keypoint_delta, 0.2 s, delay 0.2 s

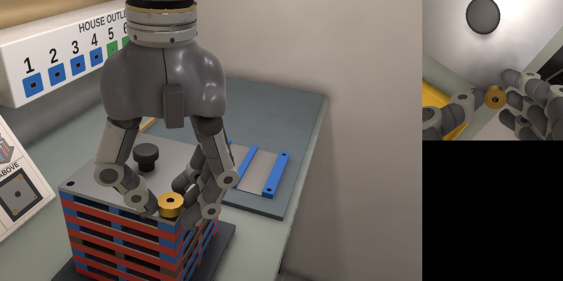R -38 261 316, 0 100 0, 97 0 24, 26, tips 0 -22 175, 30 20 178, 0 27 178, -30 21 178. Base. Camera 462, 2 51 86, 100 -4 0

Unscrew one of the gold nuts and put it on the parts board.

R500501499522499497480499502t500512495i500492498m500489498r500494498 B500500500
